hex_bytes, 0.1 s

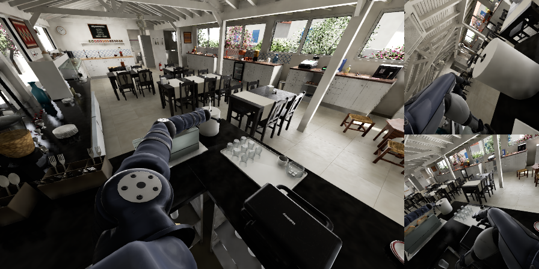R 323 231 62, -65 56 52, 62 -1 78, 96, tips 15 -12 123, 21 106 124, 4 106 125, -13 107 122, -28 104 102. L -24 479 868, -34 83 44, -13 42 -90, 71, tips 15 12 123, 15 -104 124, 7 -43 74, -10 -40 66, -22 -39 59. Camera 689, 0 58 82, 100 0 0

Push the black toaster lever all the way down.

80080080080080080000080080080080080080080080080080080080080080080082A824851800800800430800800800800800800800800800800800800800800800
